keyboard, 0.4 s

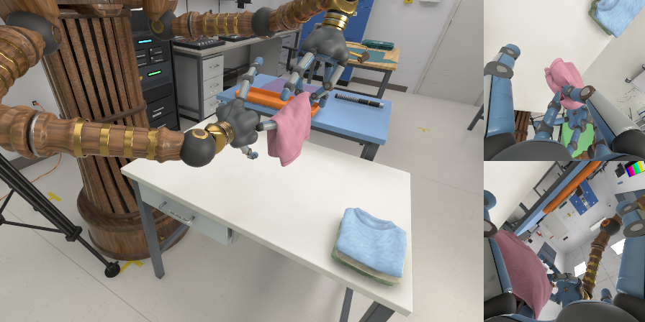R 69 291 687, 52 4 85, -5 -100 8, 195, tips 0 -141 158, 125 0 171, 0 140 161, -110 0 179. L 193 236 656, -22 95 -23, 72 0 -69, 0, tips 0 9 180, 115 0 177, 0 -11 182, -116 0 177. Base. Camera 1231, 4 57 82, 100 -6 0

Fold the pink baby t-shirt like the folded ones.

L> d1 f13 k2 e2 j3 x1
